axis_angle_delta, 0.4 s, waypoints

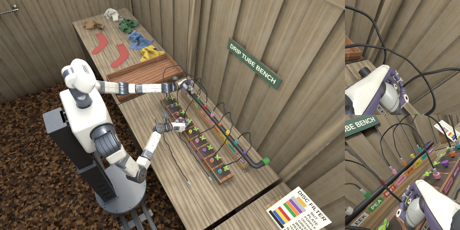R 604 -68 931, 78 51 -36, 55 -84 0, 0, tips 19 37 105, 20 50 106, 7 44 67, -10 40 60, -21 40 54. L 781 98 1012, 68 -64 -35, -67 -74 4, 0, tips 19 -37 105, 20 -51 107, 7 -43 67, -10 -40 60, -21 -39 54. Base. Camera 77 -832 2204, 29 53 -80, 87 -49 -1

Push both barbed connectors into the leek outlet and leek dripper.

right position: 0.8 -0.3 -3.3; rotation: 0.10 0.97 -0.20 0.9; thumb: 0.3 2.6 -1.9; index: 0.6 -2.2 -2.0; middle: 0.0 0.1 -0.4; ring: 0.0 0.1 -0.3; little: 0.0 0.1 -0.2
left position: 0.6 -0.1 -3.8; rotation: 0.13 0.86 0.49 0.7; thumb: 0.2 -2.6 -2.0; index: 0.6 2.4 -2.1; middle: 0.0 -0.1 -0.4; ring: 0.0 -0.1 -0.3; little: 0.0 -0.1 -0.2
base: 0.0 0.0 0.0
